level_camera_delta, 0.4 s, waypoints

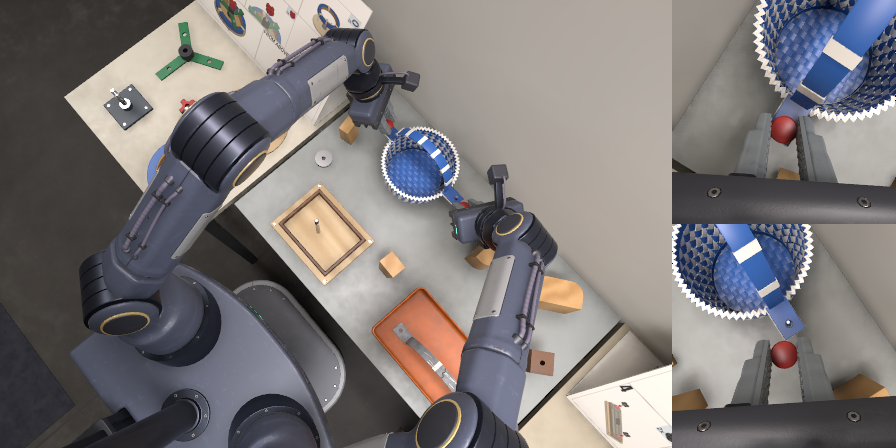R 243 865 215, -11 89 45, 97 1 24, 20. L 106 899 398, 38 91 -15, -36 -1 -93, 20. Base. Camera 1805, 0 98 21, 100 0 0

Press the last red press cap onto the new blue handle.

R504503503500500500480 L500501500500500500480 B500500500
